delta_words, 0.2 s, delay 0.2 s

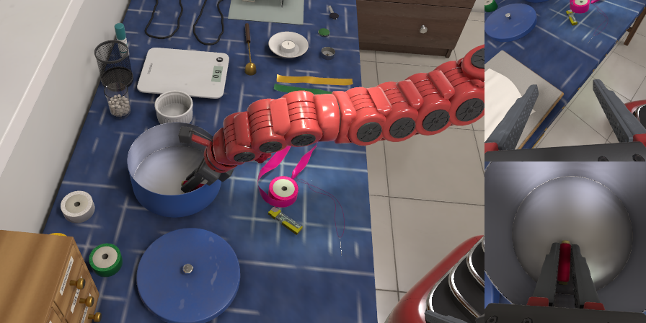R -93 920 658, -47 86 17, 34 0 94, 16. L 293 811 292, -47 66 58, 79 2 61, 80. Camera 944, 2 79 62, 100 -3 0

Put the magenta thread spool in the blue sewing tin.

R up 1 away 1 open 10 L tipaway 0
